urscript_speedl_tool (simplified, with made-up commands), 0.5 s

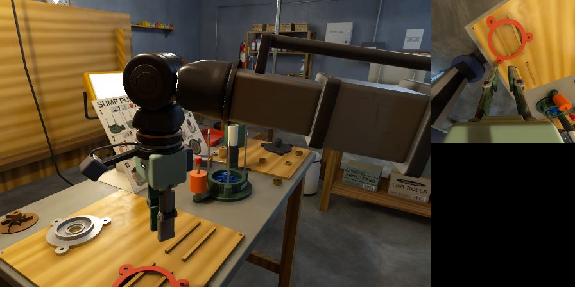R -81 268 379, -3 100 1, -57 -2 82, 19. Base. Camera 406, 1 32 95, 100 -2 0

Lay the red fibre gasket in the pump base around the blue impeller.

speedl(in_tool([0.031, -0.043, 0.132, 0.03, -0.03, -0.16]), a=5)
rq_move(205)
set_base([0.000, 0.000, 0.000])
